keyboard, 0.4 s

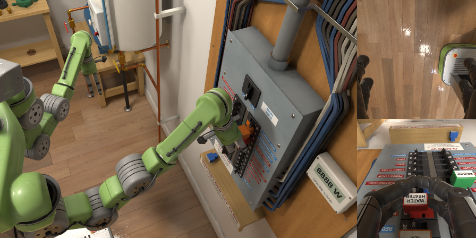R 207 899 608, 36 92 15, -40 1 91, 0, tips 18 -4 145, 18 5 145, -18 22 146, -18 -26 146. L -376 1168 1124, 0 100 0, 42 0 -91, 126, tips 18 74 147, 18 -74 147, -18 -74 147, -18 74 147. Base. Camera 2154, 3 79 62, 100 -3 0

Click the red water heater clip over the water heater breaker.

R> z44 thumb 0 -36 10 index 0 43 16 middle 0 36 14 ring 0 -34 14
